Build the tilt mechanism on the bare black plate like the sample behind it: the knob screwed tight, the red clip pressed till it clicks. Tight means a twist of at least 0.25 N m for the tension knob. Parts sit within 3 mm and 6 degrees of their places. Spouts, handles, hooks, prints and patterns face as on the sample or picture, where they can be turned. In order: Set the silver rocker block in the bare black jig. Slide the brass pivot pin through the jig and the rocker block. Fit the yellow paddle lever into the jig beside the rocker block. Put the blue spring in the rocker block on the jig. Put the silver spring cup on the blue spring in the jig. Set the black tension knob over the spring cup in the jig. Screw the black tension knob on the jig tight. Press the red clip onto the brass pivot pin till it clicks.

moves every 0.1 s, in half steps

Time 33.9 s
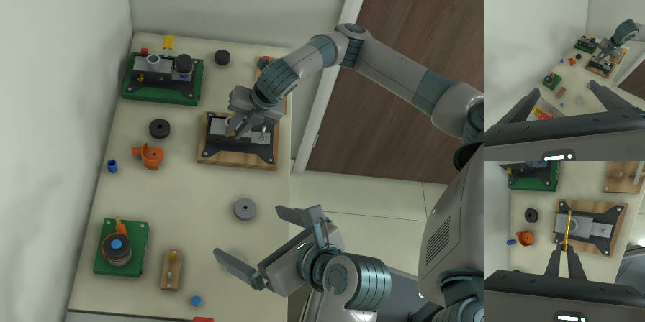C557 R515791456467594508594533496017e592757513 L522716353453568556577500564128e544721248

R444518377
R449542392
R464570426
R481588464
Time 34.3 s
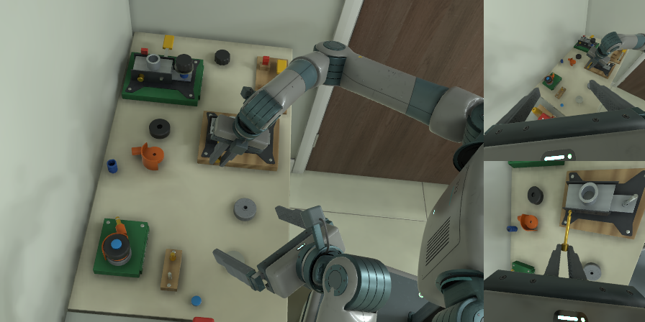C557 R507799440467594508594533496017e580760499 L522716353453568556577500564128e544721248

R495580491
R500562503
R504536507
R502518509
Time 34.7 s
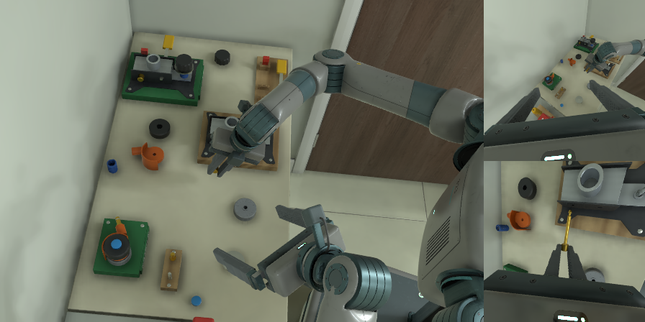C557 R507809440467594507594534496017e581767499 L522716353453568556577500564128e544721248

hold
hold
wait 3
R503498503
R504498507500502500500
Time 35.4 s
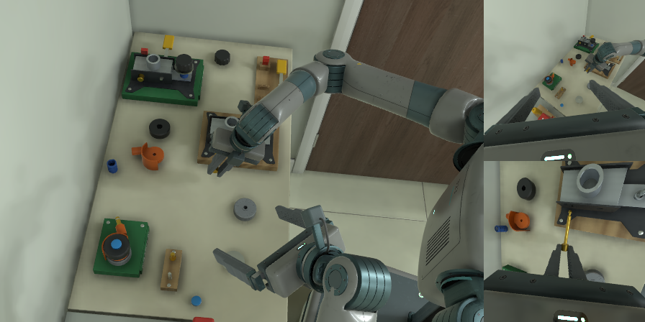C557 R507810441467594507594534496017e582768499 L522716353453568556577500564128e544721248

R503498510
R503498513
R503498513
R503498513
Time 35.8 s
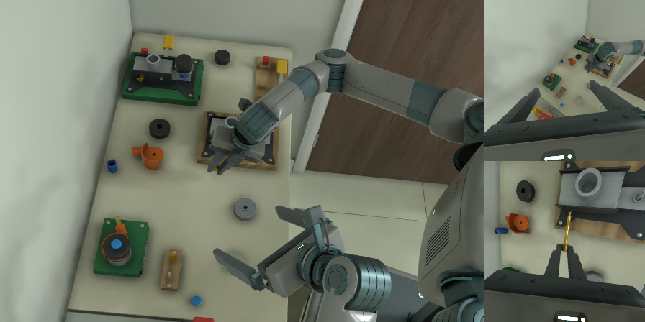C557 R507810442467594508594533496017e583767500 L522716353453568556577500564128e544721248

R503496513
R504496515
R503496513
R503498513
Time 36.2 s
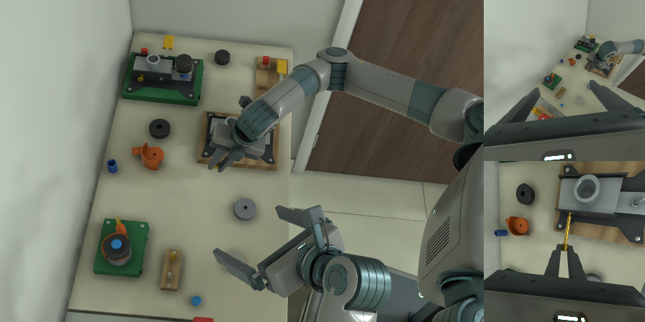C557 R507810445467594508594533495017e584767501 L522716353453568556577500564128e544721248

R502498512
hold
hold
hold
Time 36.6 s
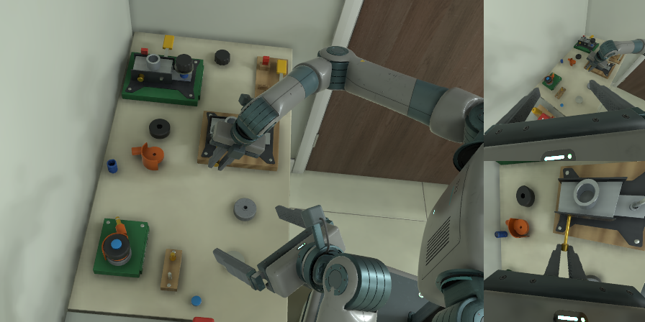C557 R507810446467594508594533496017e584767502 L522716353453568556577500564128e544721248

hold
R503498510
R502498522
R504498533
R505498540
